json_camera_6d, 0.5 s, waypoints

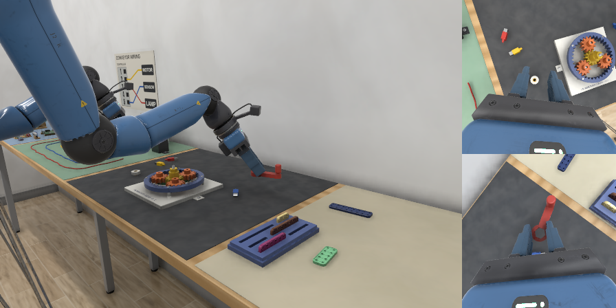R 72 37 908, 60 77 23, 3 27 -96, 30. L -319 -63 1122, 55 75 37, 29 24 -93, 39. Base. Camera 360, -4 -96 -26
{"right": {"position": [0.072, 0.037, 0.908], "rotation": [0.799, -0.585, -0.140, 0.026, 0.267, -0.963], "gripper": 0.030}, "left": {"position": [-0.319, -0.063, 1.122], "rotation": [0.785, -0.614, 0.082, 0.286, 0.241, -0.927], "gripper": 0.039}, "base": [0.000, 0.000, 0.000]}

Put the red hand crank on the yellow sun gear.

{"right": {"position": [-0.069, -0.001, 0.951], "rotation": [0.660, -0.695, 0.286, 0.560, 0.201, -0.804], "gripper": 0.000}, "left": {"position": [-0.319, -0.064, 1.122], "rotation": [0.785, -0.614, 0.082, 0.286, 0.242, -0.927], "gripper": 0.039}, "base": [0.000, 0.000, 0.000]}
